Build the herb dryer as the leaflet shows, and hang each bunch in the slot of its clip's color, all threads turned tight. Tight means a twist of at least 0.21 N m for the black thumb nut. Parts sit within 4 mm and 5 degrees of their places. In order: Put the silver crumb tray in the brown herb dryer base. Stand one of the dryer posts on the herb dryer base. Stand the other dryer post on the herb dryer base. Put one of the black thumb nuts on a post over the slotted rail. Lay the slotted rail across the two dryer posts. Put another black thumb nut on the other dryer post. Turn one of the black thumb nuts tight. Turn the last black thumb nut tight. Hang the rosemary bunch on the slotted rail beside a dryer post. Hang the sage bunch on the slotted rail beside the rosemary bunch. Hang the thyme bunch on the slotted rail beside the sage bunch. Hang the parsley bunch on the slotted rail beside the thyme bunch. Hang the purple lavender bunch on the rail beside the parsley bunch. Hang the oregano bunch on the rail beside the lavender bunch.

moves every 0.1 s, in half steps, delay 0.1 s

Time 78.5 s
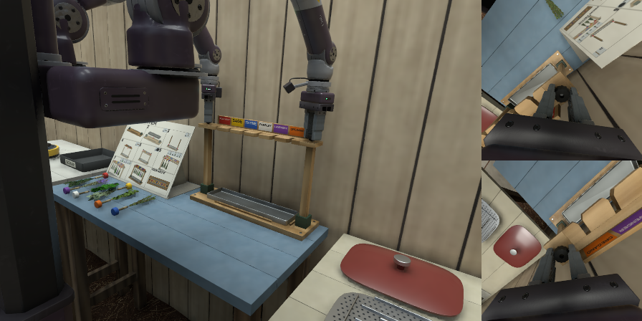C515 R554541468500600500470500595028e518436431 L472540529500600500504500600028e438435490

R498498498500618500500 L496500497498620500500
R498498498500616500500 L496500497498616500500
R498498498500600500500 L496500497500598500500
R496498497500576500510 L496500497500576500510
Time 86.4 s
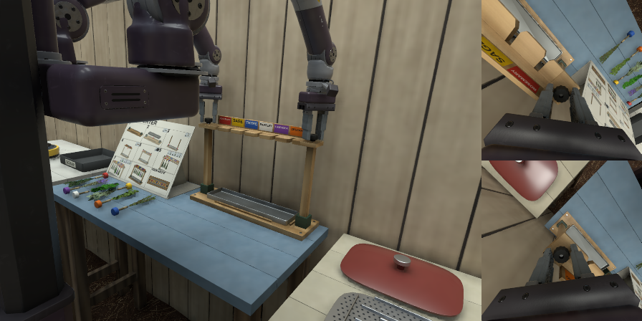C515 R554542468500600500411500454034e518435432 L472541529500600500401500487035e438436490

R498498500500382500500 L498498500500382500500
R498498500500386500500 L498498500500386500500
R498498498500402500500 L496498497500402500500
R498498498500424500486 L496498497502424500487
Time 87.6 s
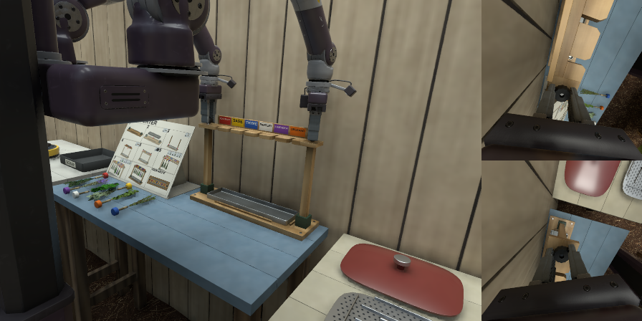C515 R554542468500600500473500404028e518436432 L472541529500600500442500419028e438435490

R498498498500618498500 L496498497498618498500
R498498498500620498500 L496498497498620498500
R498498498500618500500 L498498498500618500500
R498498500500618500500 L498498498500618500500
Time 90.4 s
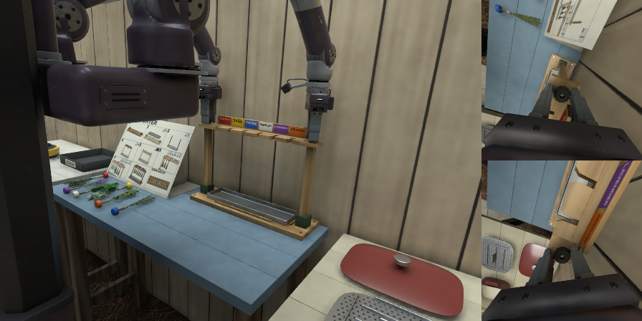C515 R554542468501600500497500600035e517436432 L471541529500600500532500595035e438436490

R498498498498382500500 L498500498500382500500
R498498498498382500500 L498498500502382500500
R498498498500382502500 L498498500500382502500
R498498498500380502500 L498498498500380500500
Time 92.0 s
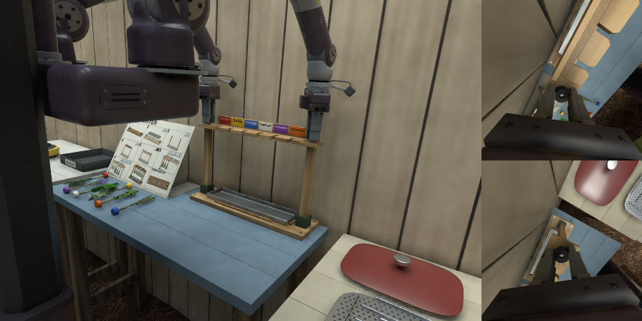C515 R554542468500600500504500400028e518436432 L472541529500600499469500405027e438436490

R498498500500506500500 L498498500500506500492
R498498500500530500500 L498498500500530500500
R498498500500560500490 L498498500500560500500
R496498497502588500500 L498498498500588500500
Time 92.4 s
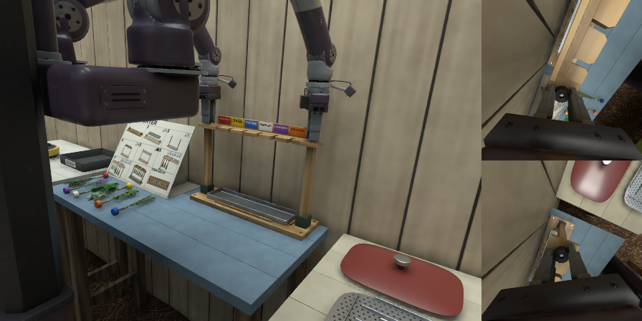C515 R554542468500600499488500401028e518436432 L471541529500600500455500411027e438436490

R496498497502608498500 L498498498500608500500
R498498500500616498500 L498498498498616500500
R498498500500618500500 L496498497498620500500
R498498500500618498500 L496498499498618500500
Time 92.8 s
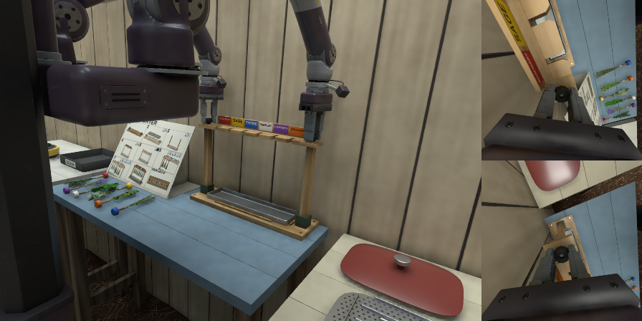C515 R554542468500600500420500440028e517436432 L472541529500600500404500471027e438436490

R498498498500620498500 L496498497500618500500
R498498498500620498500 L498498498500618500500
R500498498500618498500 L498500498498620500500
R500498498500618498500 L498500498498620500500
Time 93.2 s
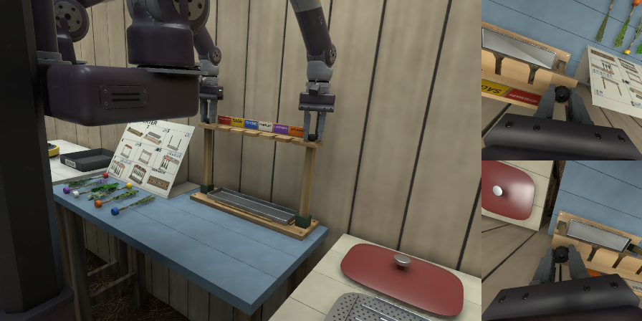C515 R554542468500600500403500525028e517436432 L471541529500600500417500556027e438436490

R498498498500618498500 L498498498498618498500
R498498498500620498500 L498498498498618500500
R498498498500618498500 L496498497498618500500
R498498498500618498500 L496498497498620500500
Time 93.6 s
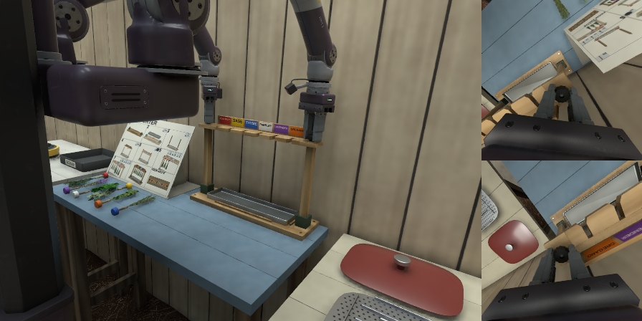C515 R554542468500600500459500591028e518436431 L472541529500600500492500600027e438436490

R498498498498618498500 L496498497498618500500
R498498498498620500500 L496500497500618500500
R498498498500616500500 L496500497500616500500
R496498497500598498500 L496500497498598500500
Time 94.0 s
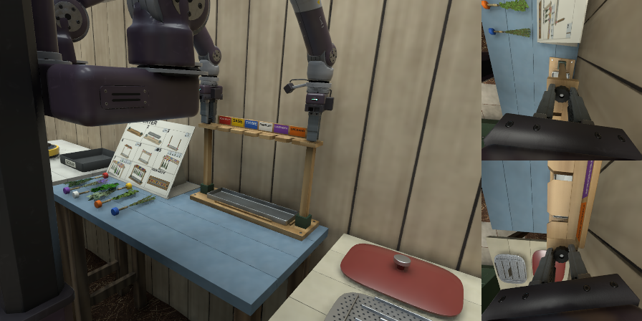C515 R554542468500600500546500589027e518437431 L472541529500600500573500568027e437436490

R496498497500576500510 L496500497498576500510
R496498497500544500507 L496498497500544500508
L498498498
R498498500 L498498500500502500500
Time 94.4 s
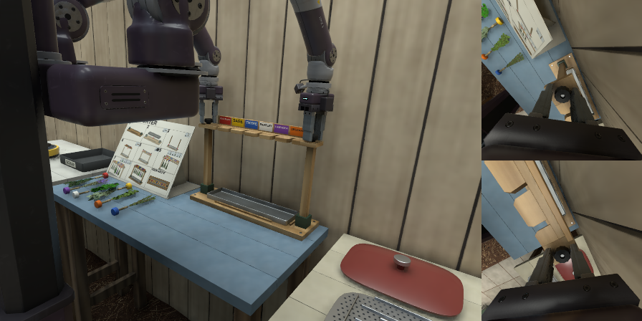C515 R554542467500600500581500559034e518437431 L471541529500600500596500528035e437436490

R498498500500494500500 L498498500500494500500
R498498500498470500500 L498498500500470500500
R498498498498440500500 L498498498500440500500
R498498498500412500500 L498498498500412500500
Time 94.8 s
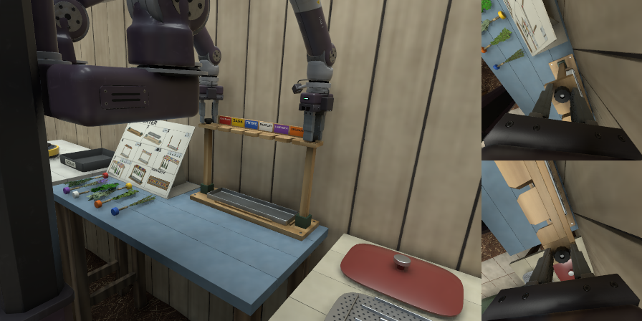C515 R554542468500600500571500571034e517437432 L471541529500600500591500542035e437436490

R496498497500392500500 L498498498500392500500
R496498497500384500500 L498498498500384500500
R498498500500382500500 L498498500500382502500
R498498500500382500500 L498498500500382502500
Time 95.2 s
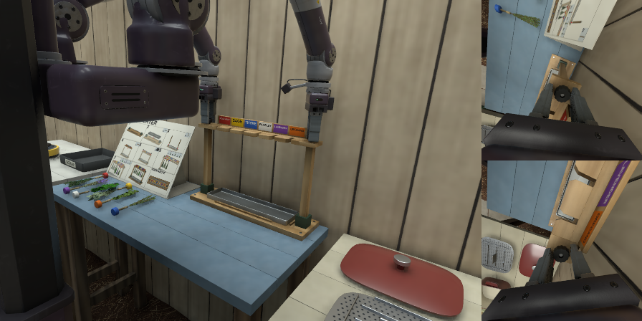C515 R554542467501600500498500600034e517436431 L471541529500600500532500595035e437436490

R498498500500382500500 L498498498500382500500
R498498498498382500500 L498498498502382500500
R498498498498382500500 L496498497500382502500
R498498498500382500500 L496498499500382500500
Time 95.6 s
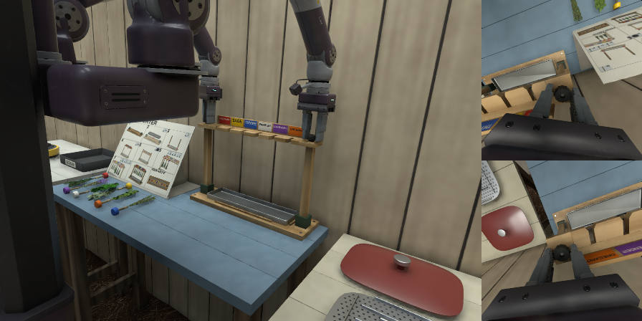C515 R554542468501600500421501561035e517437431 L472541529500600500446500584035e437436490

R498498498500386500500 L498498500500386500500
R496498497498402500500 L498498498500402500500
R498498500498424500486 L498498498500424500486
R498498500500458500500 L498498500500458500500
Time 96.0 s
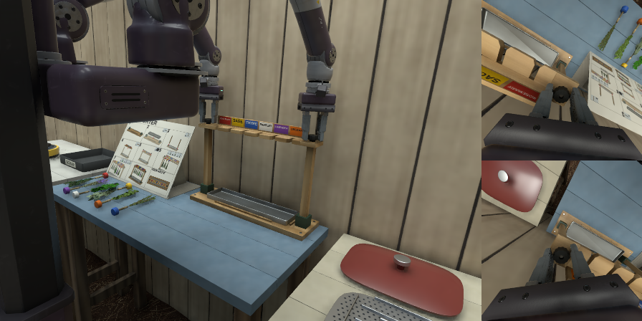C515 R554542468501600500401501488034e517437431 L471541529500600500402500522035e437436490

R498498498500486500500 L498500500500486500500
hold
L496500497500500500493
R496498499500500500492 L496500497500500500504
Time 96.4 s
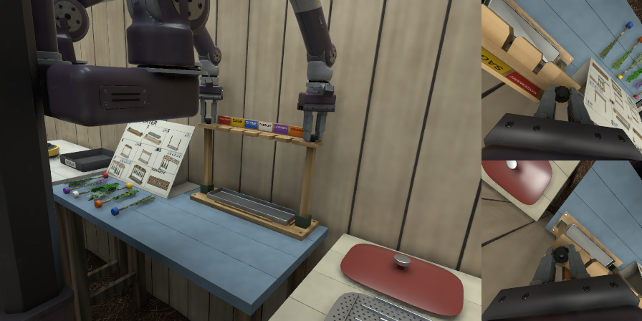C515 R554542468501600500403500475027e517437432 L472541529500600499400500510026e437437490

hold
hold
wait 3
R498498498500530500500 L498500500500530500500
R498498498500564500500 L498500500500564500500
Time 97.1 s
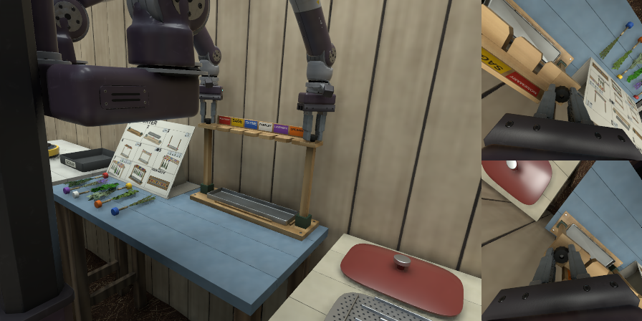C515 R554542468501600500403501475027e517437432 L471541529500600500400500510026e437436490

R498498500502592500500 L498500500500592500500
R498498500502610500500 L498500498500610500500
R498498500500616500500 L496500497500618498500
R498498500500618500500 L496500497498620498500
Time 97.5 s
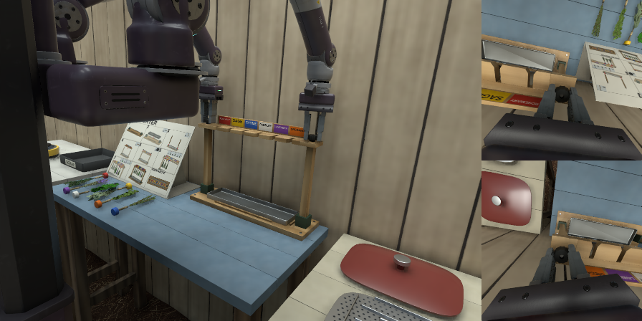C515 R554542468500600500408500538027e517437431 L472541529500600500425500567026e438437490

R496498499500618498500 L498500500498618500500
R498498498500616498500 L498500500500616500500
R498498498500600498500 L498500498500600498500
R496498497500578500500 L496500497498578498500
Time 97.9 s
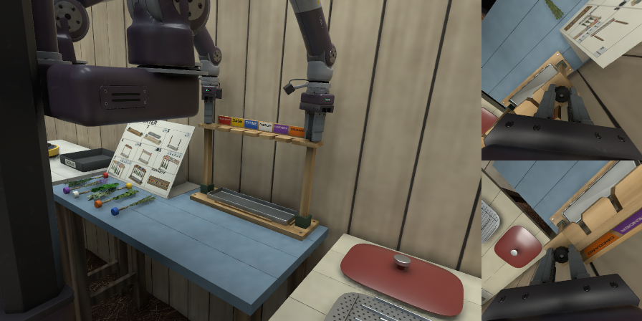C515 R554542468500600500470500596027e517437431 L472541529500600500504500600026e438437490

R496498499500544500500 L496500499498544500500
L498500500500518500500
hold
hold
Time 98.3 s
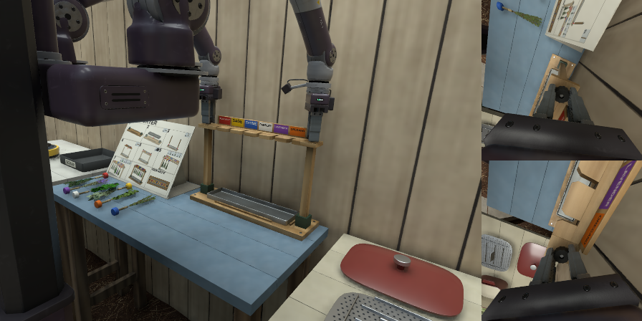C515 R554542468500600500505500600027e517437432 L471541529500600500539500592026e437437490

R498498500 L498500500500502500500
R498498500500504500510 L498500500500502500510
R498498500500502500508 L498500500500502500509
hold
hold
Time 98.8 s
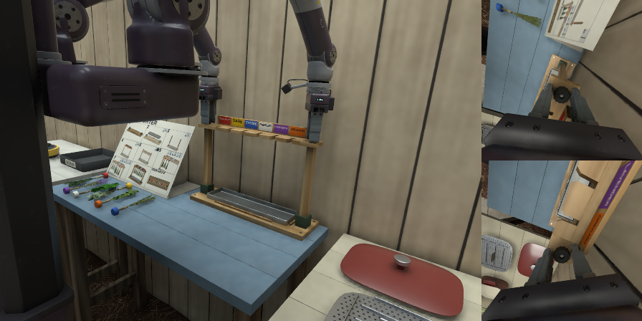C515 R554542468500600500506500600035e517437432 L471541529500600500540500592035e437437490

R498496498 L498494498
R498488498 L498486498
R498474498 L498474498
R496454497 L496456497
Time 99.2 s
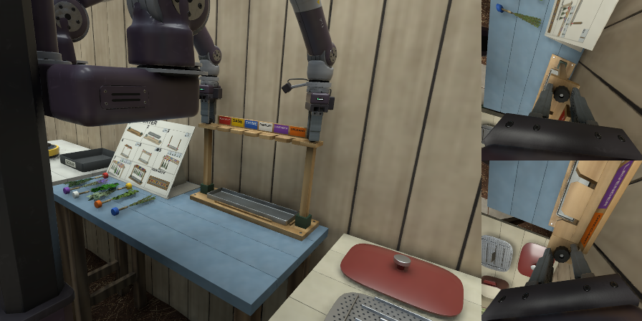C515 R554541468500600500506500600035e517436431 L472540529500600500540500591035e437436490

R493442493 L493442493
R482446478 L482446478
R473460464 L475460464
R474472466 L476474467
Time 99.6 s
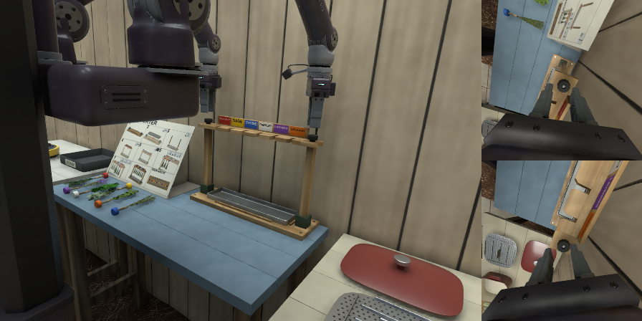C515 R553531466500600500506500600035e514429428 L470530527500600500540500591035e434428486

R482484476 L481484476
R492494488 L488494487
R497498495
hold
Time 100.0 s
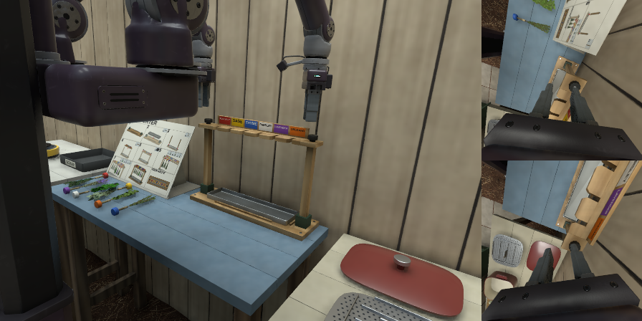C515 R549527461500600500506500600035e511423424 L466526522500600500540500591035e431423482

hold
R503494486500502498500 L485502501500496500500
R510488471501506496500e501500494 L470510506500492500500e495498515
R518482451502510492500 L448522514500484500500
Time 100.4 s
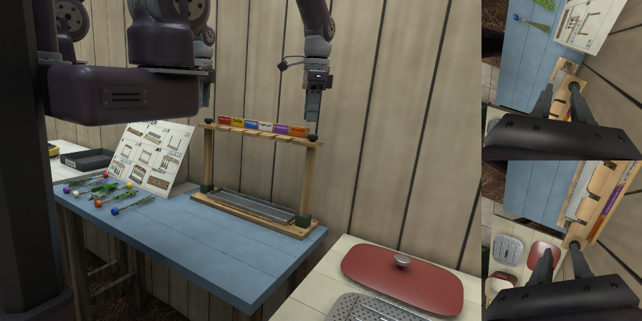C515 R550527460501600500507500600035e511423424 L465527522500600500539501592035e431423483

R528478432504516489525 L426534522498476502500
R533474419505522485500 L404544531497464504500
R536470415504526480500 L388550536499454504513
R538470414506528479500 L380554537499444504500
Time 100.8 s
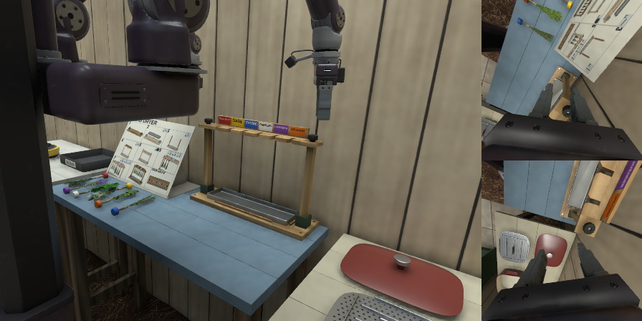C515 R556523446509600502518496598060e510417414 L451534528499600498522502598035e426425490

R538470414508530479500 L380554539499440506500
R539470412508532479500 L380556539498436508500
R541470410508530479500 L380554539498434508500
R541468410510528480500 L380554539498434508500
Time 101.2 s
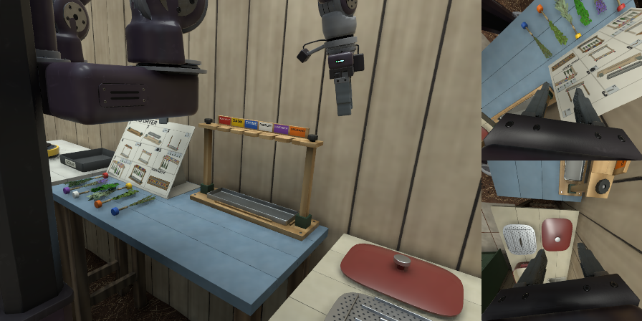C515 R564517428525597505538486591060e506411403 L425546537497600495478504597048e414432500

R539468412512526480500 L382554539500436510500
R536470415510522484500 L382554539500442510500
R534474423509518487500 L384554537500448510500
R526480442506512491500 L397548534500458508500
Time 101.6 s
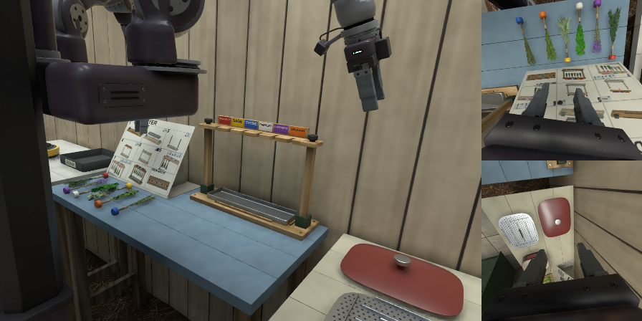C515 R572510410539592507552472581060e503407392 L400558546495599491436504577048e399445510

R516488462 L414538529503470507500
R508494479500504498500 L439526520503480505500
L463516513501490504500
L483506505502496502500
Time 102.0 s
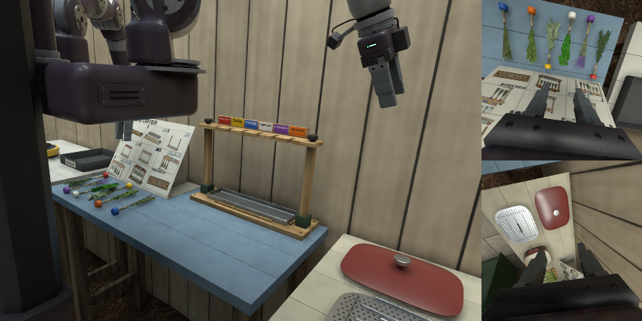C515 R575507401543590507555468577060e502406389 L381567552494599489419501558048e388456514

hold
hold
hold
R498498498
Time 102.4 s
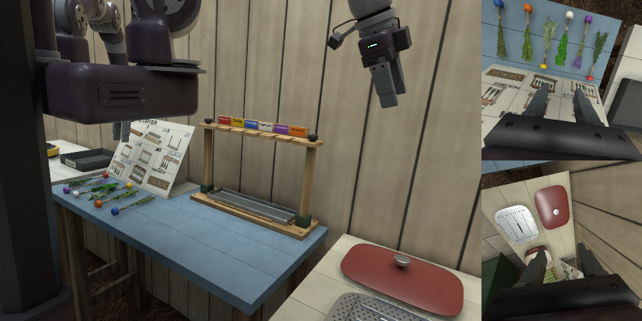C515 R576507401543590507556468577060e502406389 L379568553493599490418500557048e387458514

hold
L500498500
L502498500
hold
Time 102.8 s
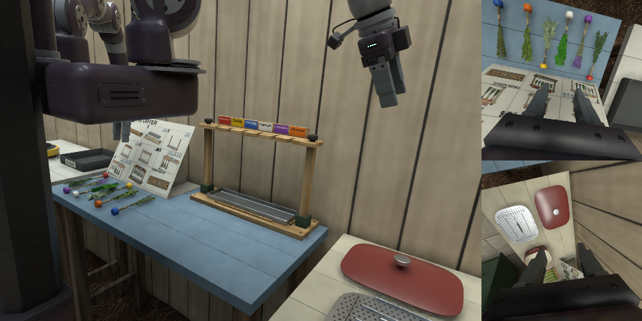C515 R576507401543590507556468577060e502406389 L379568553493599490418500557048e387458514

hold
hold
B500504500
B499515500
L496500499 B499530499
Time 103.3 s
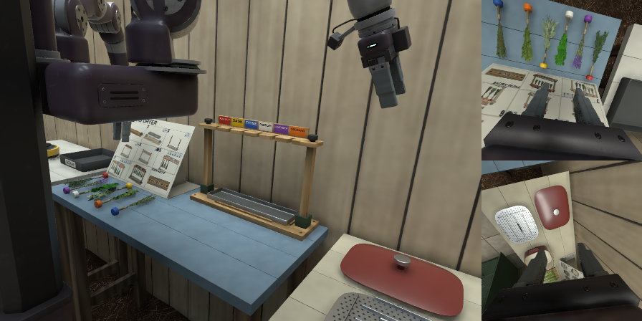C515 R575508401543590507556468577060e502406389 L379568554493599490418500557048e386458515

B498542499
B498549499
B498549499
B498542499
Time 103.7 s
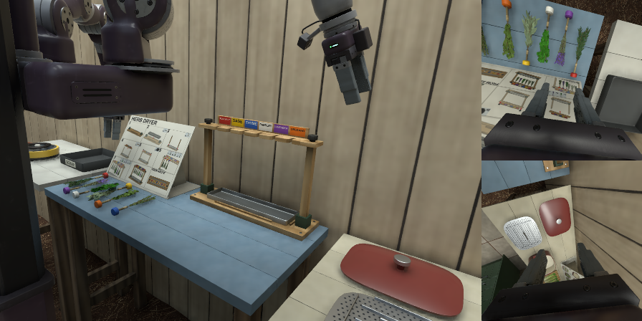C515 R559507412543590507556468577060e487406398 L363568564493599490418500557048e373459524

B499530499
B500515499
hold
hold
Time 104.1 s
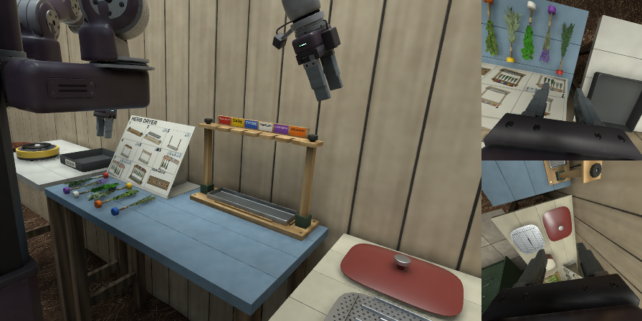C515 R550507418543590506556468576060e478406405 L354569571493599489418500558048e363457531

hold
hold
hold
hold
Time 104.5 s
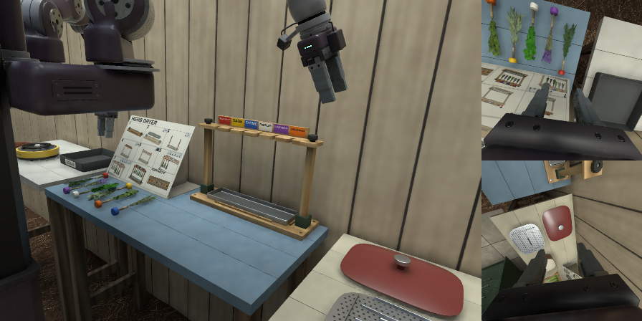C515 R551508416543590507556468576060e477406405 L355568570493599490418500557048e362458531

hold
hold
hold
hold
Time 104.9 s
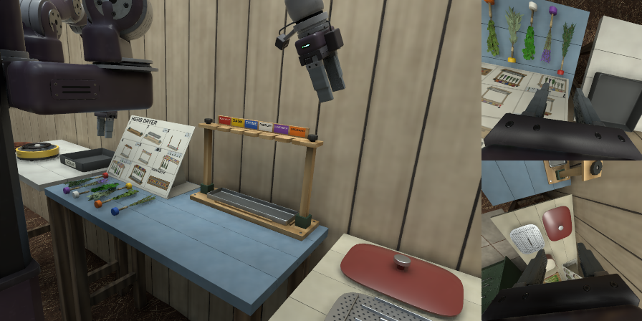C515 R550507417543590507556468576060e477406405 L355568570493599490418500557048e362458531

R498504498 L498504498
R496514499e500516500 L498516500e500518500
R498528498e498532500 L498528500e500532500
R500540498e500542500 L500540498e500542500
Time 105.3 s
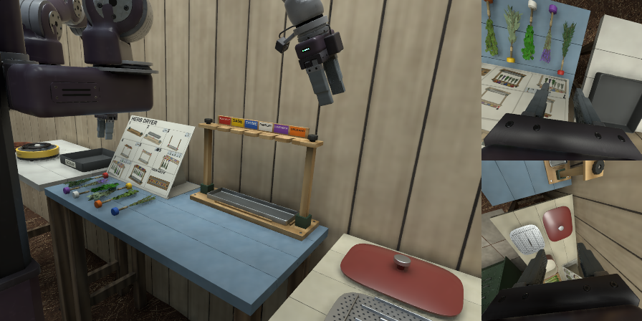C515 R550510417543590507556468576060e477407405 L355571570493599490418500557048e362460531

R500548498e506544501 L500548498e500548502
R498550498e506544501 L501548496e500548502
R499544496e502542500 L498542498e500542500
R499538496e500542500 L498538498e500540500
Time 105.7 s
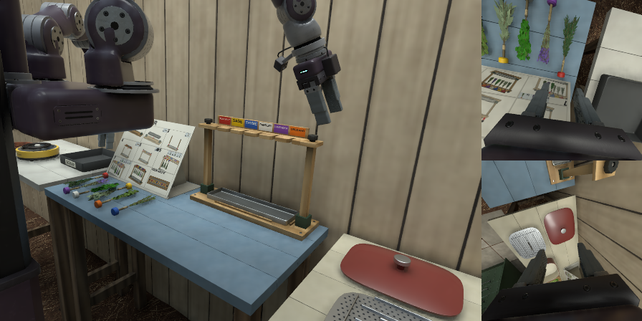C515 R550520417543590507556468576060e478417405 L355581570493599490418500557048e362470532

R498538498e500540500 L498538498e500540500
R500538498e502540500 L500538498e500540500
R500536498e500540500 L500534498e500538498
R500538498e498540500 L500536498e500540498
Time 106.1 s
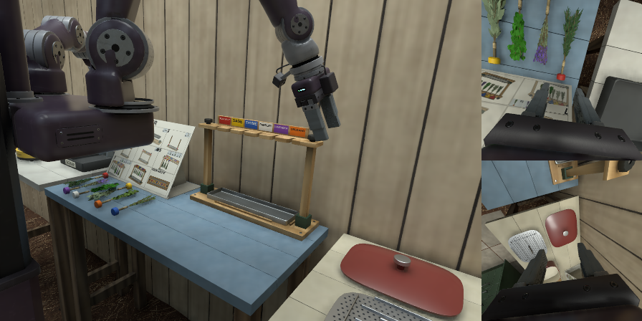C515 R550529417543590507556468576060e478425405 L355590570493599490418500557048e362479532

R498540498e500542500 L498538498e500542500
R499542496e500542500 L498540498e500542500
R499540496e500542500 L500538498e500542500
R500536498e498540500 L500536498e500538500
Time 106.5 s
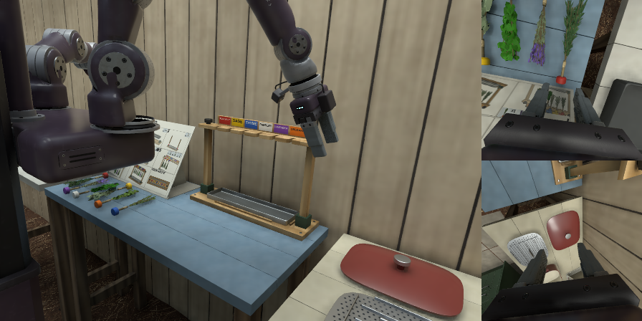C515 R550538417543590507556468576060e478435405 L355599570493599490418500557048e362487531

R500526498e494536499 L500526498e500530500
R498512498e494522499 L498512498
R498502498
hold
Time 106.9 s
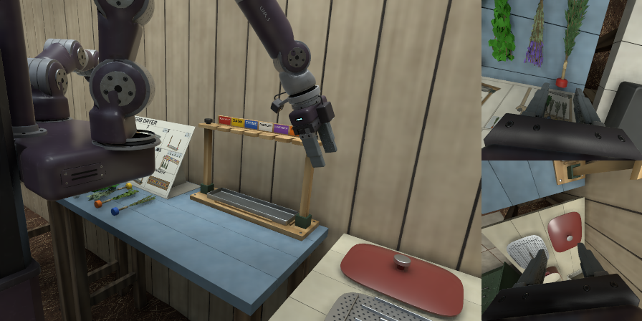C515 R550543417543590507556468576060e477442405 L355604570493599490418500557048e362493531

L500500498
hold
hold
L499506496
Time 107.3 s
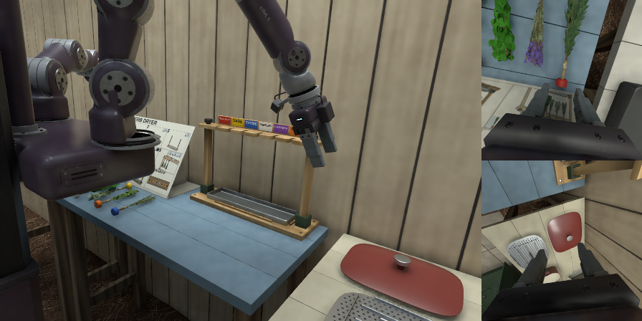C515 R550543417543590507556468576060e477442405 L355604570493599490418500557048e362494531

L499514494500502500500
L498524491
L497534493
L497536493
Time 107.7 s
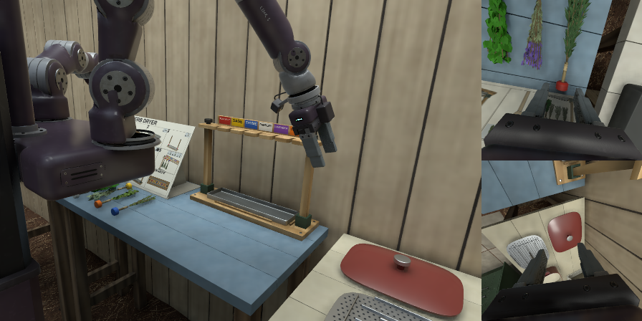C515 R550543417543590507556468576060e477442405 L355608569493599489419500558048e362496532

L497530495
L497518495
hold
hold
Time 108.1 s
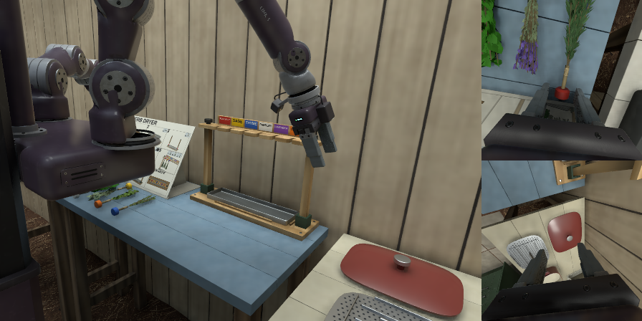C515 R550543417543590507556468576060e477442405 L354614568493599489419500558048e362501532

L500498498500500500471
hold
hold
hold
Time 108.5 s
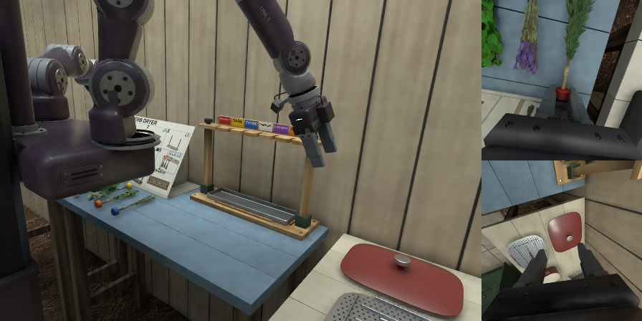C515 R550543417543590507556468576060e477442405 L354614568493599489419500558025e362502532

hold
L498498498502500500493
L497498495
L496498491
L494498489500500500510
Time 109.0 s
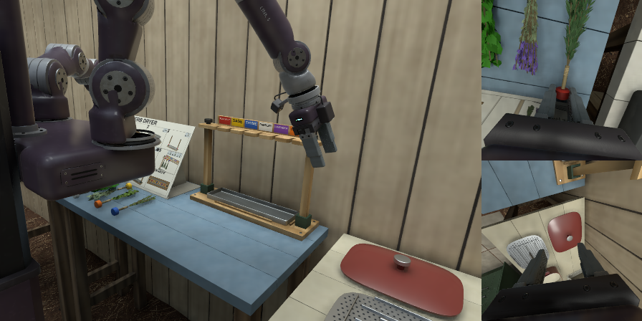C515 R550543417543590507556468576060e477442405 L354614568492599490419500558025e362501532

L496498491498500500508
L496498497
L500498500
L504498503
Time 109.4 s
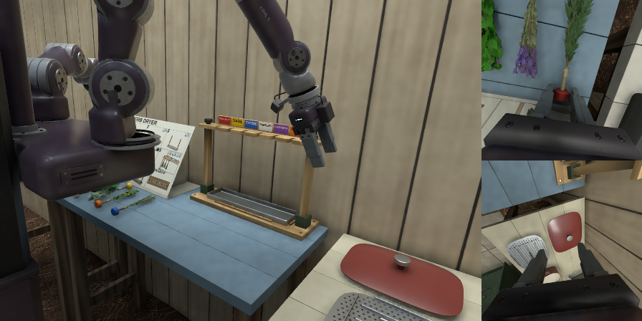C515 R550543417543590507556468576060e477442405 L353614567493599489419500558033e361501532

hold
hold
L500500498502500500486
hold
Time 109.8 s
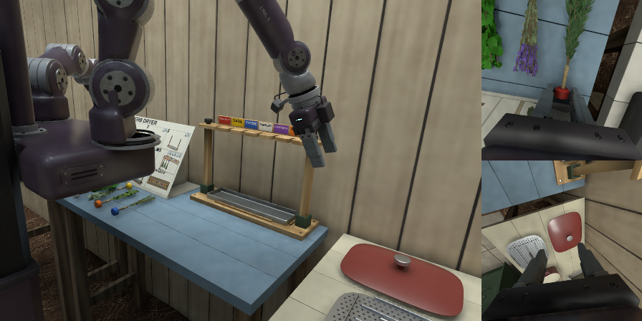C515 R550543417543590507556468576060e477442405 L354614568492599489419500558033e361501532

hold
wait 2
L498498500500500500493
hold
L500498498
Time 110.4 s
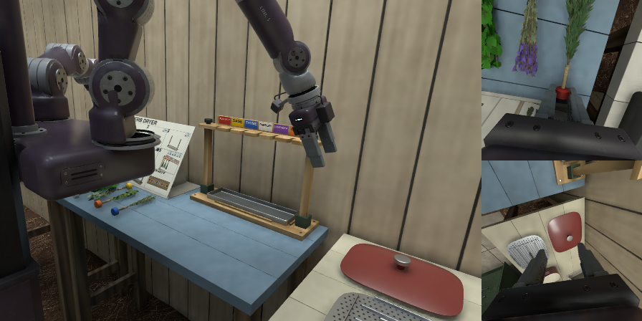C515 R550543417543590507556468576060e477442405 L354614568492599490419500558025e362501532

hold
hold
L498488498
L498474498
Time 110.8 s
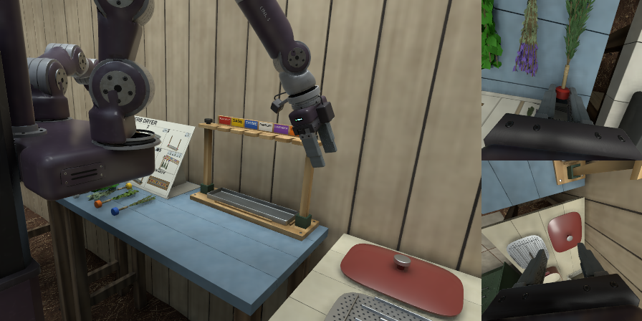C515 R550543417543590507556468576060e477442405 L354614568492599490419500558025e362501532

L503452496
L507428497
L524408493
L548396483
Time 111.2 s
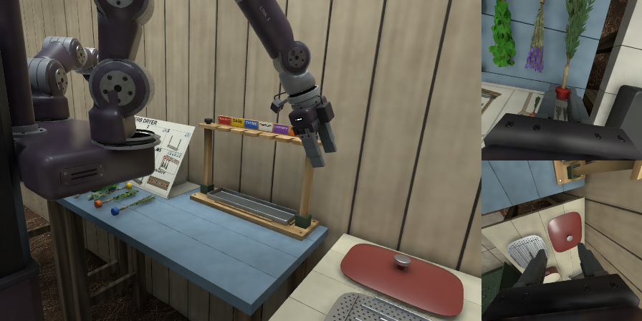C515 R550543417543590506556468576060e477442405 L355602567492599491419499558025e362492531

L571398472
L589406463496500499500
L599418457
L604430452
